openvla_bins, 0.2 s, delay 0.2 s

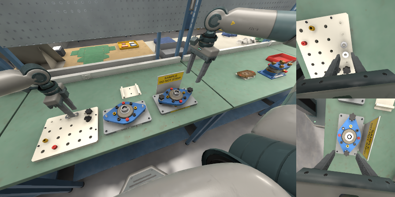R 260 -133 572, 0 67 74, -32 -70 63, 84. L -444 78 583, 0 67 74, -32 -70 64, 44. Base. Camera 528, 0 -67 -74

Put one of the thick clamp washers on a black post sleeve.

128 128 128 128 128 128 168 128 132 132 128 128 128 88 128 128 128
